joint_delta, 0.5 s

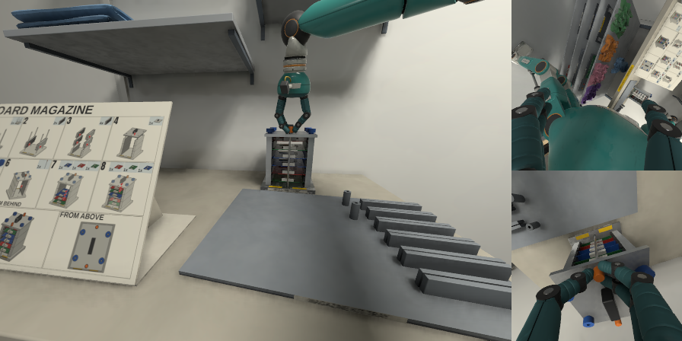R joints 110 94 -101 87 97 -82 -5, 470 -531 212, 11 -19 -97, 95 32 5, 5, tips 0 -12 145, 12 10 147, -12 11 147. L joints -53 30 52 131 -61 87 -59, 94 362 85, 40 -71 -58, 61 -27 75, 126, tips 0 75 145, 12 -74 147, -12 -74 147. Torso joints 479. Base. Head -46 16. Camera 173 -67 230, 67 -69 -28, -72 -70 0

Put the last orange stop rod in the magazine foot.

R501500501500500499500522t500489500i500512500m500513500 B500500500
